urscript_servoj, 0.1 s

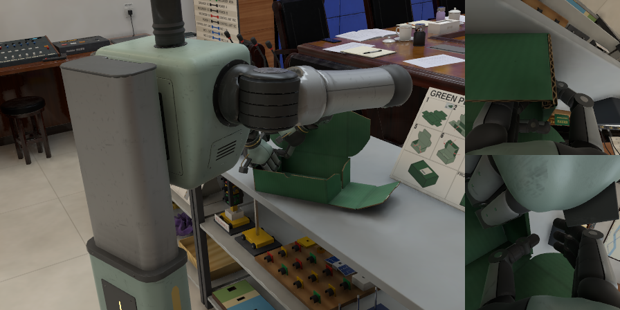R joints 83 18 -107 82 -24 19 62, 553 147 103, -4 78 -63, -14 62 77, 22, tips 0 -14 139, 23 26 147, 0 26 147, -23 26 146. L joints 89 31 -115 117 -64 -39 85, 507 126 32, 46 1 -89, -4 100 -1, 4, tips 0 16 144, 23 -8 146, 0 -6 146, -23 -4 143. Torso joints 733. Base. Camera -689 -826 738, 68 62 -38, 65 -75 -7
servoj([1.4513, 0.3123, -1.8676, 1.4344, -0.4154, 0.3281, 1.0847]) # right
rq_move(210) # right
set_thumb([0.000, -0.014, 0.139]) # right
set_index([0.023, 0.026, 0.147]) # right
set_middle([0.000, 0.026, 0.147]) # right
set_ring([-0.023, 0.026, 0.146]) # right
servoj([1.5485, 0.5331, -2.0073, 2.0361, -1.1196, -0.6826, 1.4809]) # left
rq_move(246) # left
set_thumb([0.000, 0.016, 0.144]) # left
set_index([0.023, -0.008, 0.146]) # left
set_middle([0.000, -0.006, 0.146]) # left
set_ring([-0.023, -0.004, 0.143]) # left
set_torso([0.733])
set_base([0.000, 0.000, 0.0000])

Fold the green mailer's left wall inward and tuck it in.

servoj([1.4134, 0.2963, -1.8847, 1.3898, -0.4048, 0.3419, 1.0661]) # right
rq_move(109) # right
set_thumb([0.000, -0.064, 0.144]) # right
servoj([1.5431, 0.5371, -2.0071, 2.0298, -1.1037, -0.6787, 1.4666]) # left
rq_move(255) # left
set_thumb([0.000, 0.006, 0.141]) # left
set_index([0.023, -0.001, 0.143]) # left
set_middle([0.000, 0.000, 0.143]) # left
set_ring([-0.023, 0.004, 0.139]) # left
set_torso([0.731])
set_base([0.000, 0.000, -0.0002])
